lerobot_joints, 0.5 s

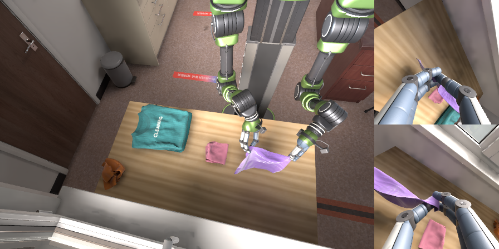R joints -21 5 135 22 -107 72, 523 -51 1078, 76 0 -65, 40 -79 47, 0, tips 0 -5 146, 12 1 147, -12 2 147. L joints 1 1 137 36 -79 147, 525 141 1078, 42 -20 -89, 64 -62 44, 0, tips 0 4 146, 12 0 146, -12 -2 147. Torso joints 649. Base. Camera 881 -146 2022, -41 -20 -89, -21 97 -11
{"right_j1.pos": -20.8, "right_j2.pos": 4.8, "right_j3.pos": 134.8, "right_j4.pos": 22.0, "right_j5.pos": -106.9, "right_j6.pos": 71.6, "right_grip.pos": 0, "right_thumb_x.pos": 0.0, "right_thumb_y.pos": -5.4, "right_thumb_z.pos": 145.5, "right_index_x.pos": 11.5, "right_index_y.pos": 0.8, "right_index_z.pos": 147.1, "right_middle_x.pos": -11.5, "right_middle_y.pos": 2.4, "right_middle_z.pos": 147.1, "left_j1.pos": 1.5, "left_j2.pos": 1.3, "left_j3.pos": 136.6, "left_j4.pos": 35.6, "left_j5.pos": -78.9, "left_j6.pos": 146.6, "left_grip.pos": 0, "left_thumb_x.pos": 0.0, "left_thumb_y.pos": 4.3, "left_thumb_z.pos": 145.6, "left_index_x.pos": 11.5, "left_index_y.pos": 0.2, "left_index_z.pos": 146.1, "left_middle_x.pos": -11.5, "left_middle_y.pos": -1.6, "left_middle_z.pos": 147.2, "t1.pos": 648.7, "forward.pos": 0.0, "left.pos": 0.0, "turn_left.pos": 0.0}

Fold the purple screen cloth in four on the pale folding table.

{"right_j1.pos": -20.7, "right_j2.pos": 4.8, "right_j3.pos": 134.8, "right_j4.pos": 22.0, "right_j5.pos": -106.9, "right_j6.pos": 71.6, "right_grip.pos": 0, "right_thumb_x.pos": 0.0, "right_thumb_y.pos": 12.8, "right_thumb_z.pos": 135.9, "right_index_x.pos": 11.5, "right_index_y.pos": -13.4, "right_index_z.pos": 139.9, "right_middle_x.pos": -11.5, "right_middle_y.pos": -11.6, "right_middle_z.pos": 140.0, "left_j1.pos": 1.5, "left_j2.pos": 1.3, "left_j3.pos": 136.6, "left_j4.pos": 35.6, "left_j5.pos": -78.9, "left_j6.pos": 146.6, "left_grip.pos": 0, "left_thumb_x.pos": 0.0, "left_thumb_y.pos": -13.4, "left_thumb_z.pos": 136.0, "left_index_x.pos": 11.5, "left_index_y.pos": 12.8, "left_index_z.pos": 139.7, "left_middle_x.pos": -11.5, "left_middle_y.pos": 13.8, "left_middle_z.pos": 139.4, "t1.pos": 648.8, "forward.pos": 0.0, "left.pos": 0.0, "turn_left.pos": 0.0}
